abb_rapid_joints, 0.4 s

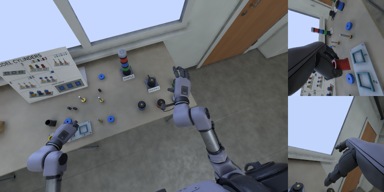R joints -19 14 140 148 50 -125, 457 -265 1124, 72 -13 -68, 57 -46 68, 96, tips 15 -12 123, 26 105 124, 5 106 125, -16 106 122, -40 102 103. L joints -19 30 119 38 -47 -63, 434 352 964, 53 28 -80, -48 88 0, 30, tips 15 -23 124, 22 -69 125, 5 -67 125, -12 -43 56, -28 -40 51. Torso joints 598. Base. Camera 213 -19 1685, 34 -12 -93, -34 -94 0
T_ROB_R: MoveAbsJ [-18.9,13.7,140.1,148.1,50.0,-125.2], vmax, fine, tool0;
T_ROB_R: g_MoveTo 96.0;
T_ROB_R: Set_thumb [15.0,-12.0,123.1];
T_ROB_R: Set_index [25.9,105.4,124.4];
T_ROB_R: Set_middle [5.0,106.3,125.3];
T_ROB_R: Set_ring [-16.1,106.2,121.7];
T_ROB_R: Set_little [-39.7,102.0,103.2];
T_ROB_L: MoveAbsJ [-19.1,30.4,119.3,37.8,-46.7,-62.7], vmax, fine, tool0;
T_ROB_L: g_MoveTo 30.4;
T_ROB_L: Set_thumb [15.3,-23.0,124.4];
T_ROB_L: Set_index [22.5,-69.3,125.4];
T_ROB_L: Set_middle [5.0,-67.4,124.7];
T_ROB_L: Set_ring [-11.8,-42.7,55.7];
T_ROB_L: Set_little [-27.7,-39.9,51.2];
Set_torso [597.8];
Set_base [0.0,0.0,0.0];

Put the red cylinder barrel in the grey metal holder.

T_ROB_R: MoveAbsJ [-18.9,13.8,140.1,148.1,50.0,-125.1], vmax, fine, tool0;
T_ROB_L: MoveAbsJ [-18.1,23.1,113.3,41.0,-46.0,-75.3], vmax, fine, tool0;
T_ROB_L: g_MoveTo 15.3;
T_ROB_L: Set_thumb [16.9,-40.8,120.0];
T_ROB_L: Set_index [21.5,-59.9,122.9];
T_ROB_L: Set_middle [5.0,-60.4,122.1];
T_ROB_L: Set_ring [-11.6,-42.5,56.0];
T_ROB_L: Set_little [-27.3,-39.5,51.3];
